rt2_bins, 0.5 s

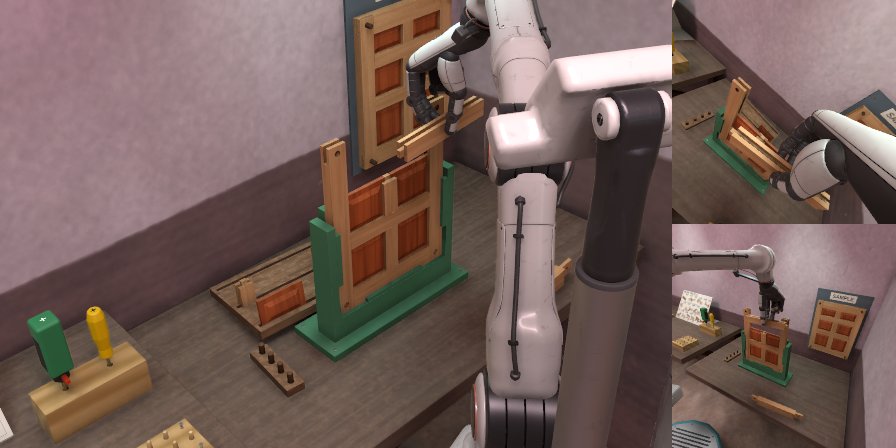R 426 -462 454, -12 0 -99, 99 -11 -12, 17, tips 24 47 178, 30 87 177, 5 84 175, -14 57 94, -30 56 84. Base. Camera -205 745 1133, 49 -67 -55, -83 -56 -5

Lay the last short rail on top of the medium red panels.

0 194 151 159 133 130 120 250 128 128 128 128 128 128 128 128 128 128 128 128 128 128 128 128 128 128
